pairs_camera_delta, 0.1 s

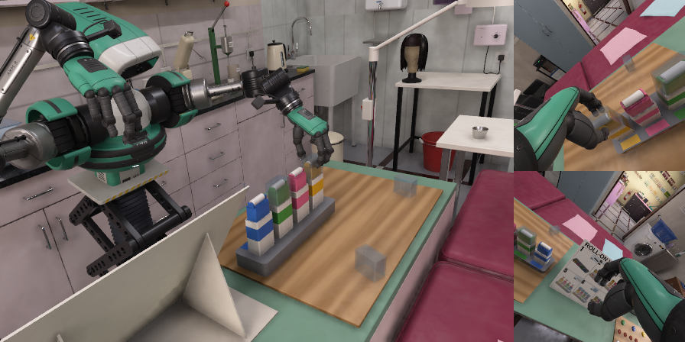R -243 -70 671, 10 91 40, 79 17 -59, 38, tips 15 20 125, 24 73 125, 6 73 126, -10 41 66, -21 39 59. L 141 -26 965, 11 91 39, -78 -17 60, 28, tips 14 -27 124, 23 -69 125, 6 -70 124, -10 -43 56, -22 -42 51. Base. Camera 546, -9 -91 -40

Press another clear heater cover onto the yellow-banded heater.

R: position x=+3 y=+2 z=-1 rotation rx=+0.1 ry=-0.1 rz=+0.1 grip=-1 thumb thumb_x=+0 thumb_y=+0 thumb_z=+0 middle middle_x=+0 middle_y=+0 middle_z=+0 ring ring_x=+0 ring_y=+0 ring_z=+0 little little_x=+0 little_y=-1 little_z=+1 | L: position x=+2 y=+16 z=+8 rotation rx=+0.9 ry=-0.3 rz=+0.6 grip=-15 thumb thumb_x=+4 thumb_y=-28 thumb_z=-10 index index_x=-1 index_y=+15 index_z=-4 middle middle_x=-1 middle_y=+14 middle_z=-4 ring ring_x=+0 ring_y=+0 ring_z=+0 little little_x=+1 little_y=+1 little_z=+0 | base forward=+0 left=+0 turn_left=+0.0
